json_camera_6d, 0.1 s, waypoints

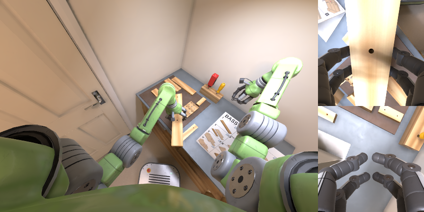R 484 -45 663, -17 43 89, 41 -79 46, 6, tips 19 -12 145, 18 10 145, -18 10 145, -18 -9 145. L 119 74 692, 33 56 76, -94 10 33, 56, tips 19 36 146, 18 -36 146, -18 -36 146, -18 36 146. Base. Camera 801, 0 -55 -83
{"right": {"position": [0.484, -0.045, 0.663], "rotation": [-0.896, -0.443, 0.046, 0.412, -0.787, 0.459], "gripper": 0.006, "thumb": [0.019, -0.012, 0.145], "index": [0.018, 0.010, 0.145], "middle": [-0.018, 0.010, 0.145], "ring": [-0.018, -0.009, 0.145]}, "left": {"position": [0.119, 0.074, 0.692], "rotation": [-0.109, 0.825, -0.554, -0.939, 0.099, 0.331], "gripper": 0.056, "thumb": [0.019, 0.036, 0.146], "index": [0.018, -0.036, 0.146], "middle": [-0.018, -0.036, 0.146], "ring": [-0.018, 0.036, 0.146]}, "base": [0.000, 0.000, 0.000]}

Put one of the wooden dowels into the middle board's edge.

{"right": {"position": [0.367, -0.064, 0.710], "rotation": [-0.734, -0.677, 0.061, 0.640, -0.658, 0.397], "gripper": 0.013, "thumb": [0.019, -0.014, 0.146], "index": [0.018, 0.014, 0.146], "middle": [-0.018, 0.015, 0.147], "ring": [-0.018, -0.015, 0.147]}, "left": {"position": [0.054, 0.037, 0.733], "rotation": [-0.099, 0.832, -0.547, -0.809, 0.253, 0.531], "gripper": 0.041, "thumb": [0.019, 0.004, 0.135], "index": [0.018, 0.010, 0.127], "middle": [-0.018, 0.009, 0.129], "ring": [-0.018, -0.010, 0.126]}, "base": [0.000, 0.001, 0.001]}
